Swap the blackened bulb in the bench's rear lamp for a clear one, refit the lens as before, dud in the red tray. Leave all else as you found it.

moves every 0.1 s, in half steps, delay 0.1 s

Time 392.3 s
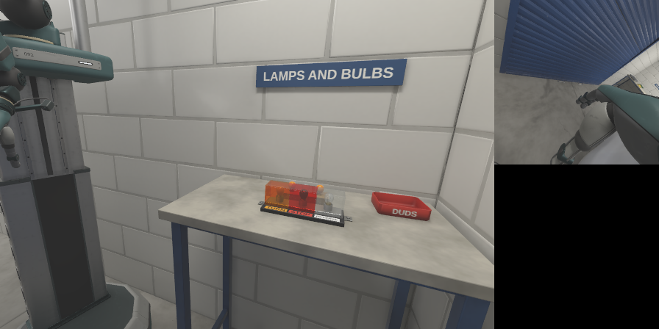C514 R362537369501600500531500405096t515488623i524605624m506606625e362406356

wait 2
Ri501500500
Ri502500500m501500500
Rm502500500
Rm502500500
hold
Ri501500500
hold
Rt500501500i500499500m500499500
R511500501500496500500t500511501i500492501m500488500
R528500503498488501500t500509501i500492501
R550502508497478500500t500507501i500493501m500495500
R571502512497472500500t500504500i500495500m500497500
R585502517496466498500t500513501i500494501m500494500
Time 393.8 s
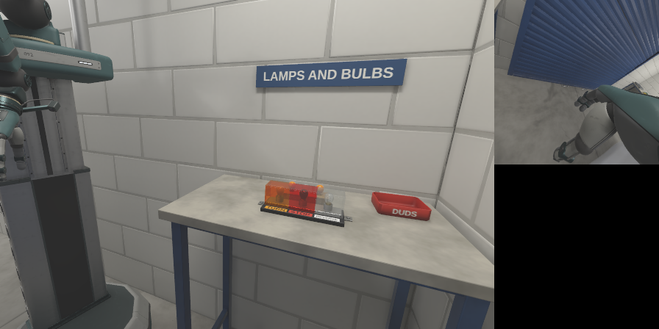C514 R369537370501600499541499409084t515498624i524596626m506596625e368406358

R591500522496464498500t500502500i500498500m500497500
R593500530496462498500t500514500i500493500m500493499
R592500539496462498500t500495499i500501499m500501500
R593500546495464497500
R591500553496464495500
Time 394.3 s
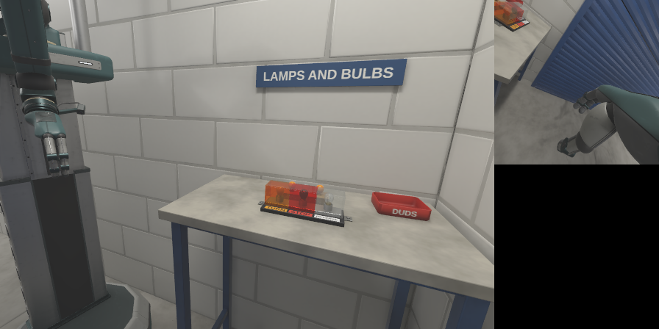C514 R392537377502600495569495428070t515506625i524591625m506591625e389404372

R589498560498464497500t500497500
R586498567498464497500
R581498573496464495500
R579498580496464495500
R573496585498464497500
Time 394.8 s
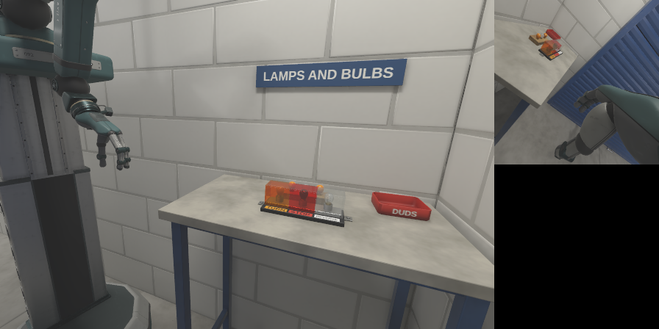C514 R415537394507600493589491454078t515500624i524593625m506593625e406403392

R567496590498464497500
R560496595499466496500
R556496599499466496500
R547494601499468496500
R541494603499468496500
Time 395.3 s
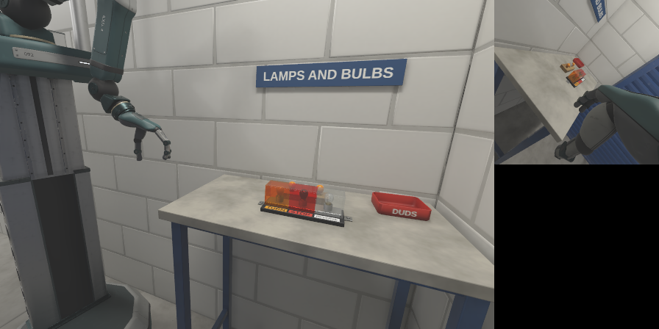C514 R431536417512599494598487485078t515501624i524593625m506593625e414401415

R536494607499468496500
R530494609499468496500
R523494609499468496500
R516494610501470494500
R509494608502472496500
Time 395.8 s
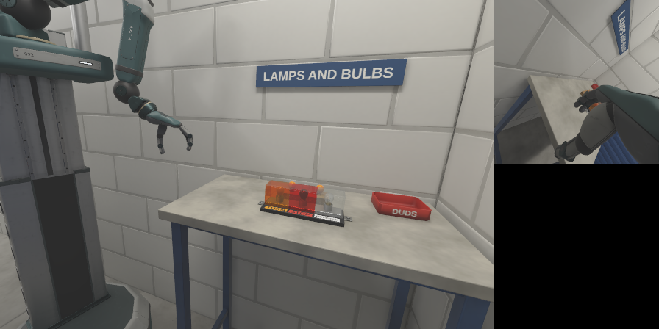C514 R440534445517599497598484514078t515501624i524593625m506593625e416400438

R505494606500472497500
R501494588500476497500
R498496565500484497500
R498496540502490499500
R499498518
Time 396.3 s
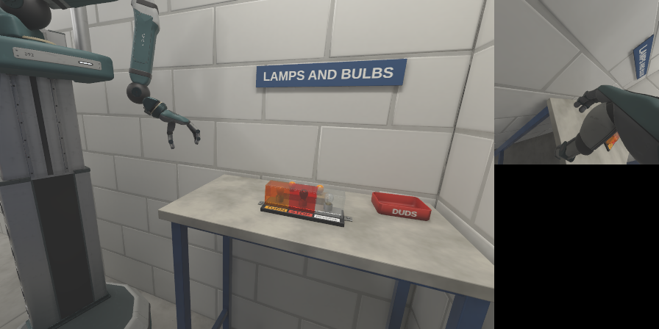C514 R441533467520598501592481534078t515501624i524593625m506593625e413399455

hold
hold
R500500500
B500500497
B500500491
B500500480
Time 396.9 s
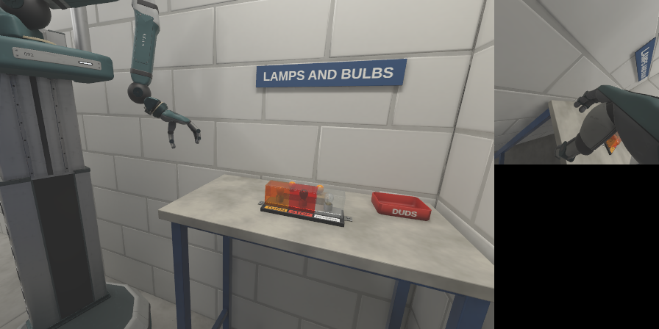C514 R441533468520598501592481534078t515501624i524593625m506593625e412399456

B500500470
R500500497 B500500460
B500500452
B500500444
B500500438
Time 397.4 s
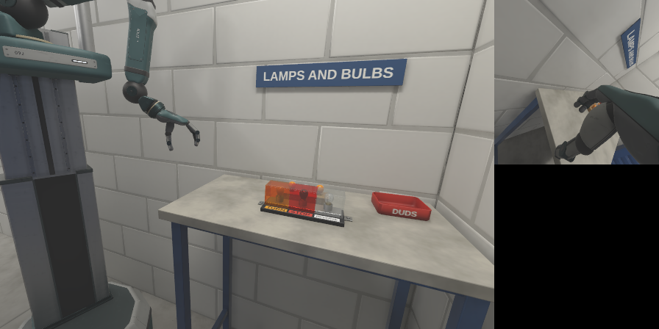C514 R443533452520598498596481521078t515501624i524593625m506593625e413399446

B500500431
R500500497 B500500426
B500500422
B500500419
B500500417
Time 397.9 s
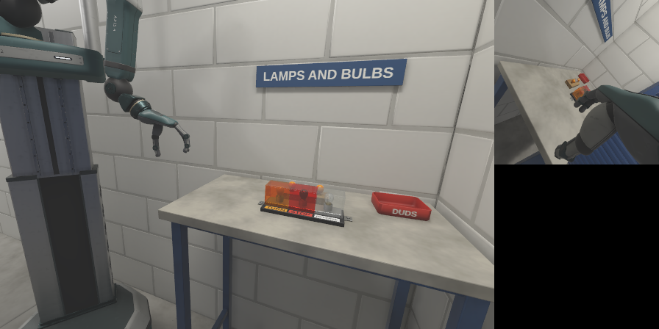C514 R441533420519598493598481495078t515501624i524593625m506593625e411399423

B500500417
B500500418
B500500420
B500500422
B500500427
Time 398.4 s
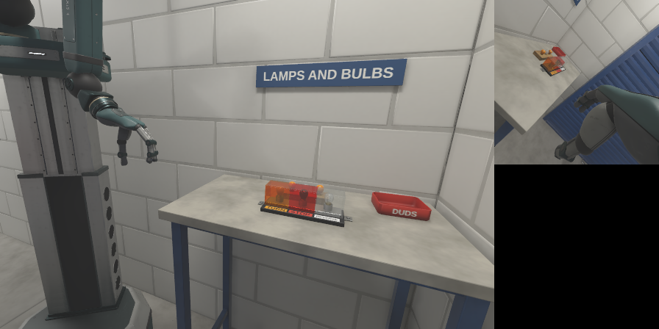C514 R429533386516598488592481466078t515501624i524593625m506593625e401399398

B500500432
B500500439
B500500447
B500500455
R498498501 B500500464
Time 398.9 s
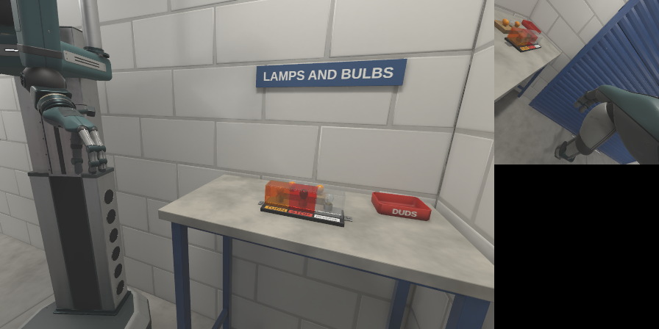C514 R414533364513598485582481446078t515501624i524593625m506593625e388399381

B500500473
R501500502 B500500482
hold
B502500501
B506500507
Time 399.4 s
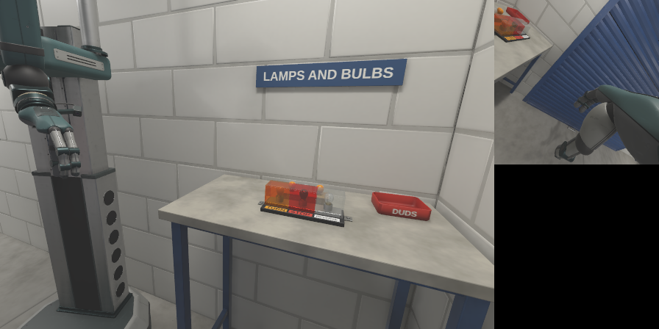C514 R408533358512598484578481440078t515501624i524593625m506593625e383399376

B511500512
B517500518
B522500523
R500500500 B526501528
R501500502 B530501533
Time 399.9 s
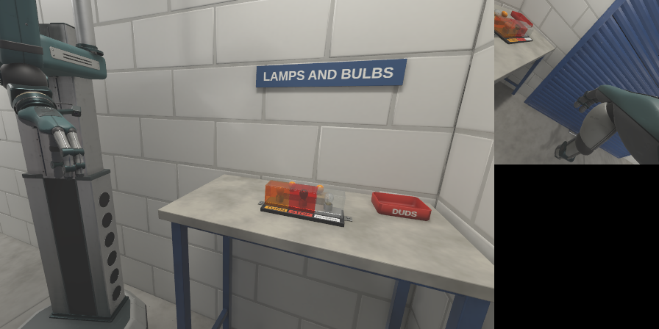C514 R412533355512598485581481445078t515501624i524593625m506593625e385399372

B535501537
B540501540
B544502546
B548502551
B551503554
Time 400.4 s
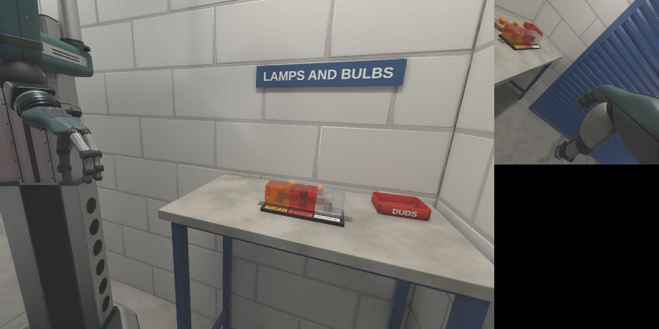C514 R424533349515598487589481458078t515501624i524593625m506593625e394399362

B555503557
B559503560
R502500499 B562504563
B565504568
R501500502 B567505570
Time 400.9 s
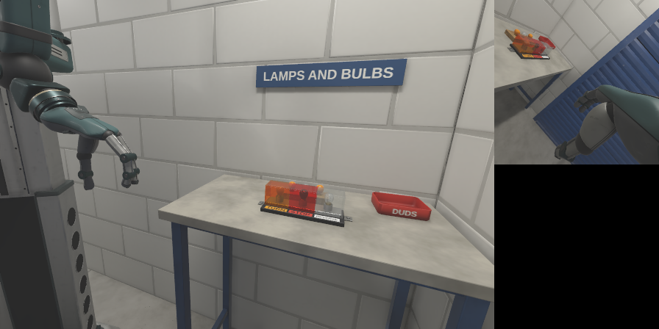C514 R443533343517598491596481479078t515501624i524593625m506593625e410399349

B569505571
B571505573
B573505574
B575506578
B576506579
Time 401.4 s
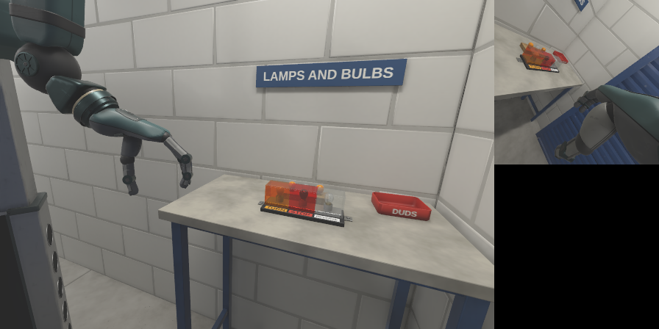C514 R466533341519598496598481506078t515501624i524593625m506593625e433399339

B576506578
B578506579
B578506579
B576506578
B575506578
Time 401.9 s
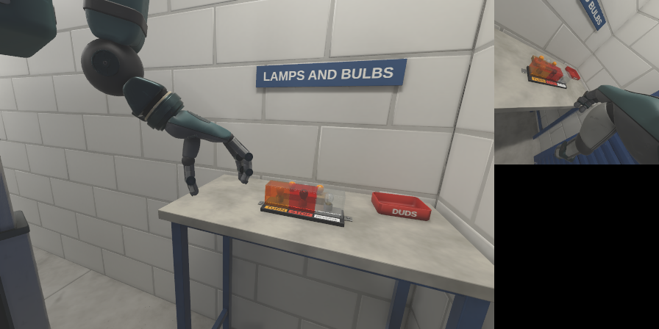C514 R492533346520598501592481534078t515501624i524593625m506593625e461399335

R498500504 B575506578
B574506575
B573506574
B571506572
B568505570
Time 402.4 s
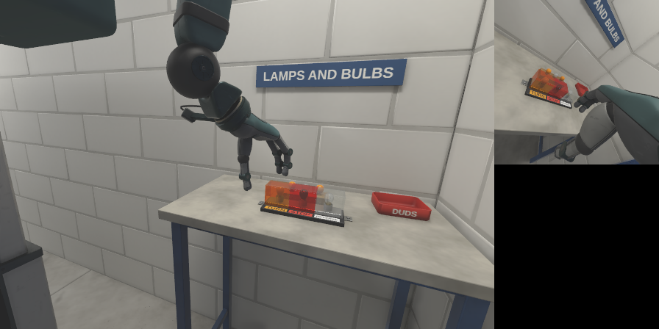C514 R514533359518598507578481559078t515501624i524593625m506593625e488399339

B566505566
B564505564
B560504560
R500500500 B557504555
B554503552
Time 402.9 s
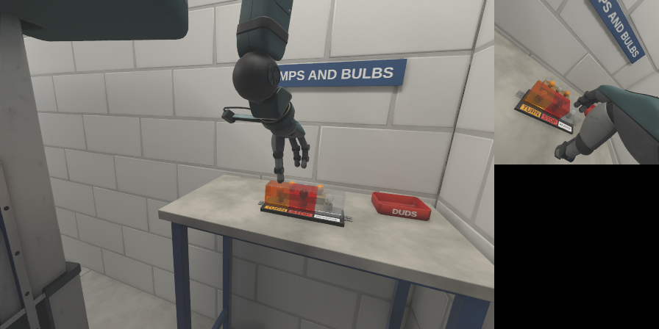C514 R530533374516598511561481577078t515501624i524593625m506593625e509399349

B550503549
B546502544
B542502540
B538502535
B534501531
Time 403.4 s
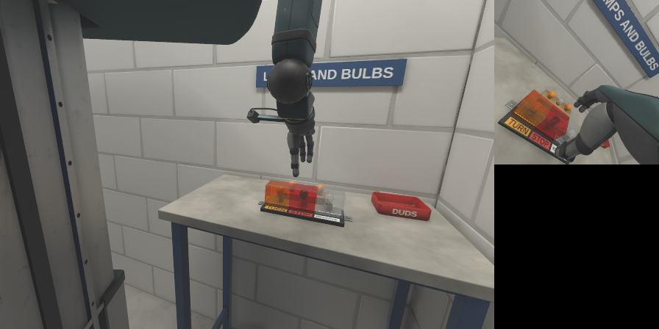C514 R538533388514598514546481587078t515501624i524593625m506593625e524399359

B529501524
R502498499 B524501521
B519501517
R499500498 B515500512
B510500507
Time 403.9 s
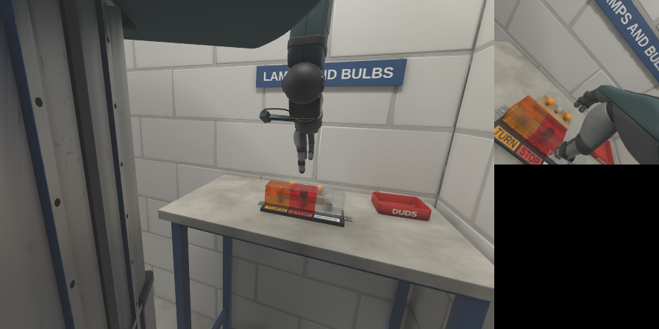C514 R542533396512598515538481591078t515501624i524593625m506593625e531398366

B505500504
hold
hold
hold
hold
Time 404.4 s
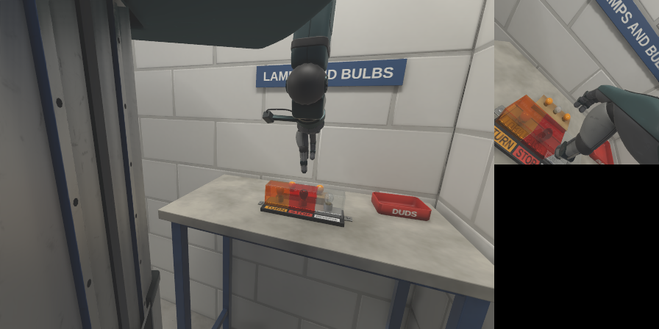C514 R544533396512598515537481591078t515501624i524593625m506593625e533399367

hold
hold
hold
hold
hold
hold
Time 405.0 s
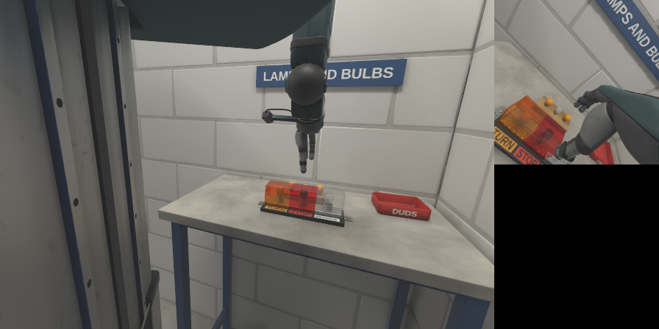C514 R543533397512598515537481591078t515501624i524593625m506593625e533399368

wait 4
R501516504494500502500t500501500i500498500
R502534512487498506500t500506501i500496501m500497500
R505556519479498509500t500501500i500498500m501500500
R505572522476498512500m500499500
R504580515482500509500i500501500
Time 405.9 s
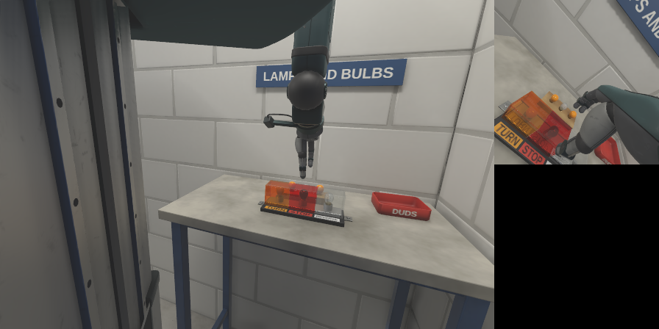C514 R544540399509599507536490593072t515504625i524590626m506591625e533402369

R503576508491500505500
R503562500
R502546499
R502524499
R502508499t500501500
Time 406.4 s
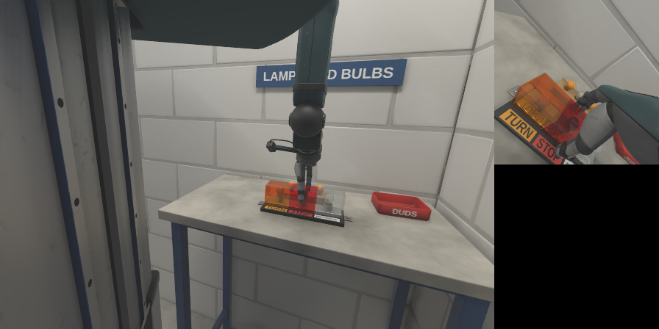C514 R544558400504600498537500593075t515502624i524591626m506591625e535417372

hold
hold
Rt500505500i500496500m500495500
hold
Rt500505500i500496500m500495500
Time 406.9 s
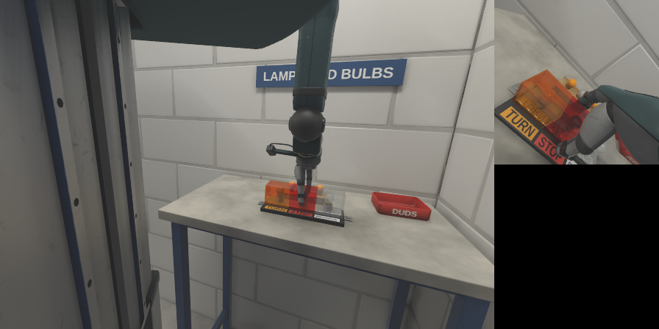C514 R545559400505600498537500593070t515505624i524589626m506589625e535418373

Rt500504500i500496500m500495500
Rt500504500i500496500m500495500
Rt500504500i500496500m500495500
Rt500504500i500495500m501500500
Rt500504500i500495500
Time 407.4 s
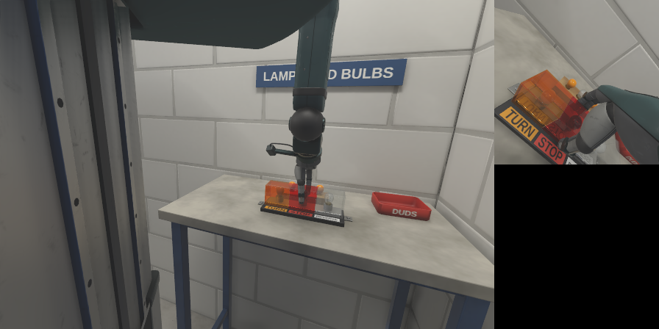C514 R545559400505600498537500593058t515511624i524583626m506583626e535418373

Rt500504500i500501500m500501500
Rt500499500i500500499m500499500
Rt501517498i499490499m499490498
Rt503536491i499480497m499481495
R500498500t505548482i498474495m499475492
R500486500
R500472500t505548481i498472494m499474492
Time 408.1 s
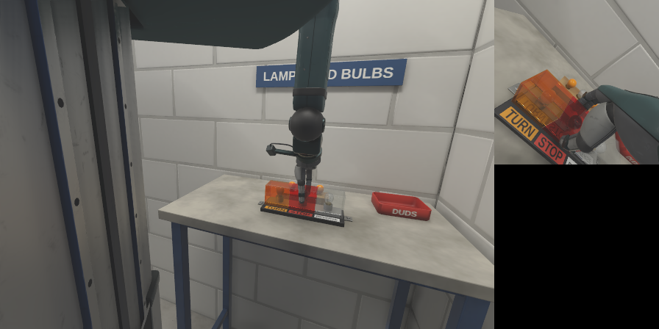C514 R545559400505600498537500593051t515516624i524581625m506581625e535418373

R500460500
R500456500
R500442497
R497430492
R483440465
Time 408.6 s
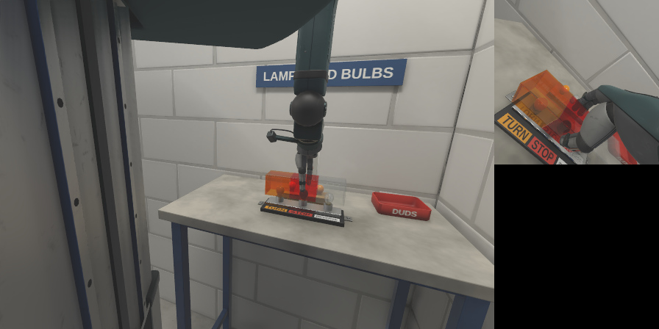C514 R544549400505600498537500593051t516516624i524581625m506581625e534408371

R467462437
R457482417
R454498414500498500500
R456522420
R467534437
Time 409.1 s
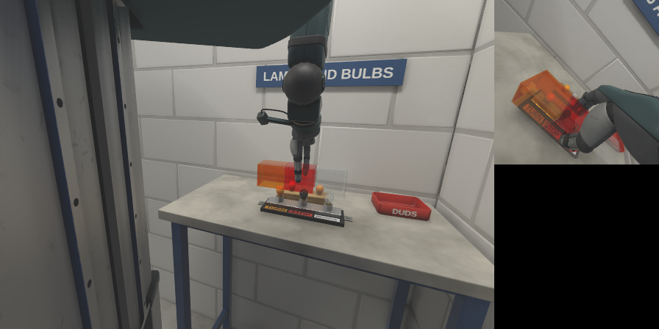C514 R536540384505600499536500593051t516516624i524581625m506581625e532400368

R483524465
hold
hold
hold
R500514500t503543485i498476495m500478494
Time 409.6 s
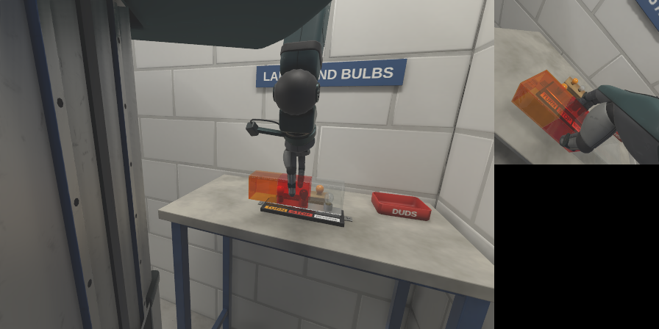C514 R532544376505600499536500593051t516516624i524581625m506581625e533407371

R499528498t502538488i498478496m500480495
R499534498t502535490i498480497m500481496
R499532498t502533491i498481497m499482496
R498532497t502531492i498482498m499483496
R499532498t502530492i498483497m499484496
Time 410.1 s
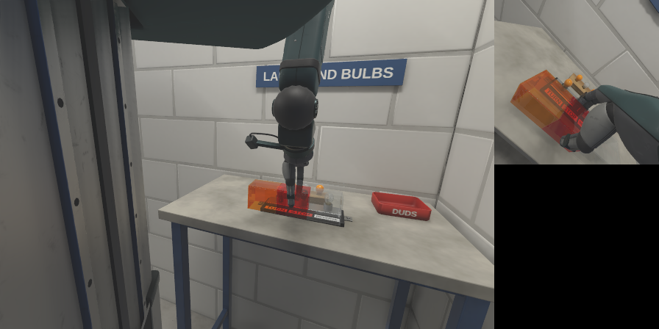C514 R532552375504600498536500593051t515515624i524581625m507581625e533414372

R499534498498500501500t502529493i498483498
R499534498i499484498m500485497
R499530496t502528494
R500526497
R499516498i498485498
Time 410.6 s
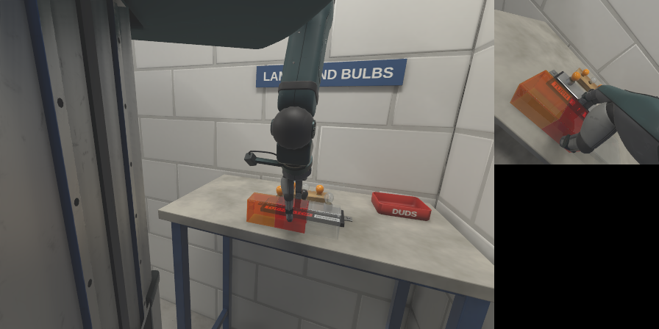C514 R531561375504600498536501593051t515515624i524581625m507581625e534423374

Rt503528494m499486497
hold
hold
Rt501515498i499493499m500493499
R502498499t499500500i501500500m501500500
Rt500498500i500502500m500502500
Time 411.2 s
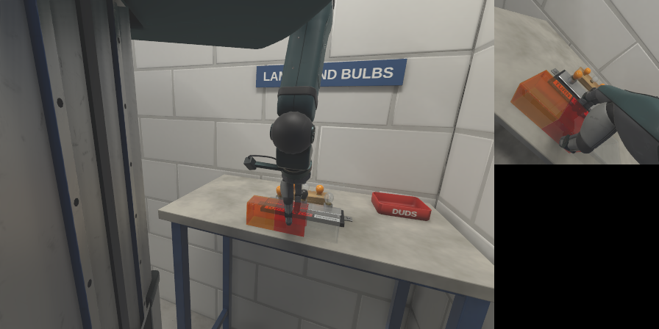C514 R531562375504600498536501593052t515514624i523581625m507581625e534425374

R500496500t500496500i500504500m500504500
R500476500t500489500i500510500m500510500
R500452500t500491500m500508500
R502424503501502502500t500495500i500503500m500503500
R506412508501506504500t501500500
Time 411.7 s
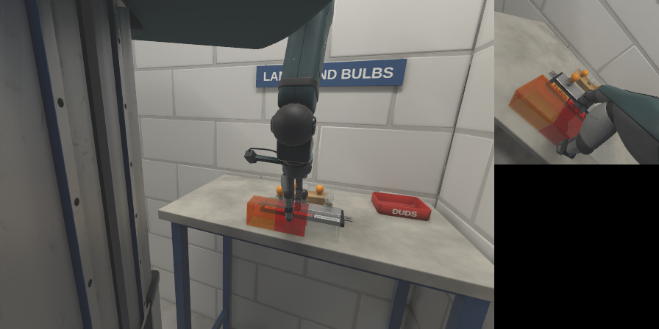C514 R531557375504600498536501593071t515504625i524590625m507590626e534420373

R517436518499516511500
R525472528497526518500t500501500m499499500
R530496535496532521500t500501500
R532506536496532521500
R530508535496532521500
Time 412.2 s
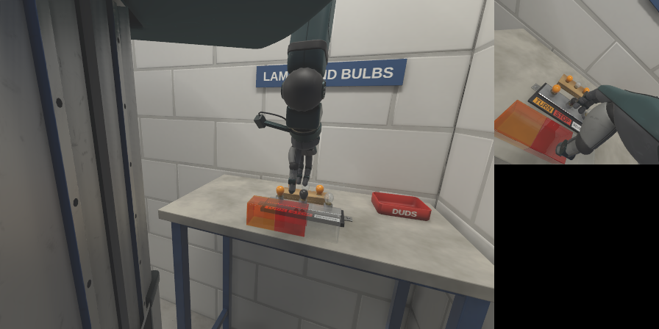C514 R535544380492600497551507586070t515504625i524589625m506589626e534403369

R529506533496532521500
R530506535495532519500
R532508533497532518500
R532508533497532518500
R531508532497534518500
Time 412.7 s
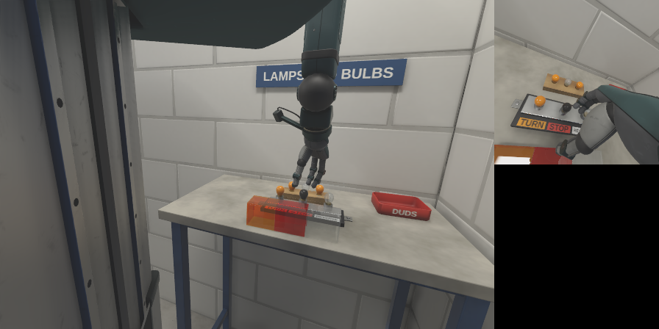C514 R542546390473596498571521567070t515504625i524589625m506589626e537402367

R529508533495532517500
R528508532496530514500
R524504524496524511500
R517502515496516508500
R508502507498508504500
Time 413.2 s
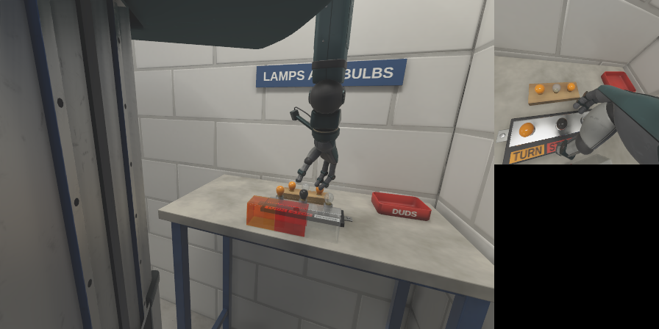C514 R548548398459591504582535544070t515504625i524589625m506589626e539404366

hold
hold
hold
hold
R496512501t500511500i500488500m500488500
R488524502502498499500
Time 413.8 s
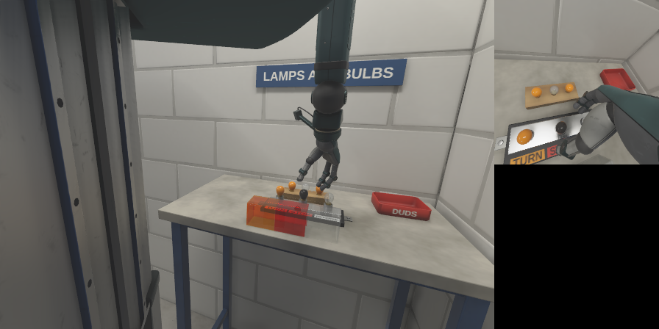C514 R549548399458591504583537541070t515504625i524589625m506589626e540404366

R484532502502496499500t500510500i500489500m500488500
R484534502t500508500i500495500
R487530503502498499500t500502500i500496500m500496500
R488522502500498500500t500503500i500497500
R493512501500498500500m500498499
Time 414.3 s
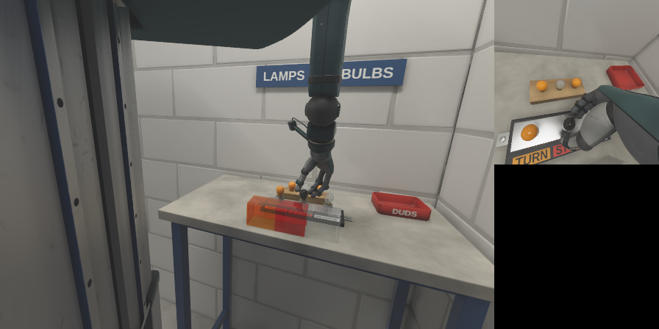C514 R546556400458591504583536543042t515518625i524575626m506574626e539412369

Rt500511498i499494499m500495498
Rt500502500i500500499m501500500
Ri500501500
Rt500502501i500497501m500497501
Rt500505500i500497501
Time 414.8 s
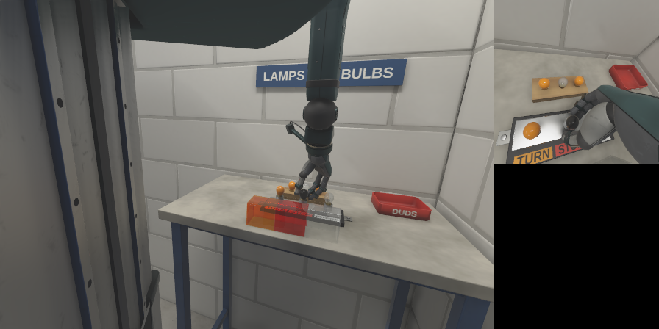C514 R545557400458591504582536544036t515522625i524572625m507572625e538413370

Rt500506500i500495500m500494500
Rt500506500i500494500m500494500
Rt500505500i500494500m500494500
Rt500505500i500494500m500494500
Rt500505499i500497499m500497499
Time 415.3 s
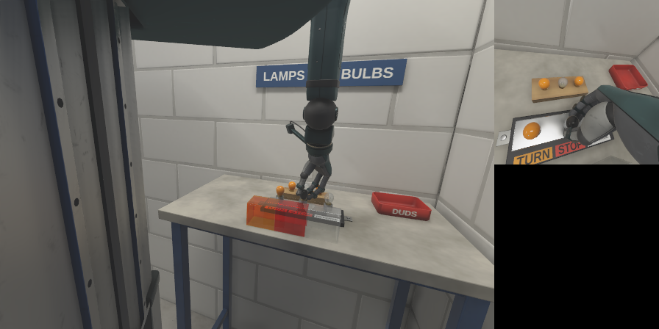C514 R545557400458591504582536544021t516529625i524565626m507564626e538413370

Rt501516495i499492497m499493496
Rt502526490i498488495m499488494
Rt503528489i498486495m499486494
Rt503528489i498485495m500486494
R501498502499494498500t503527489
R501498502498484494500i497485495
R500498503497476492500
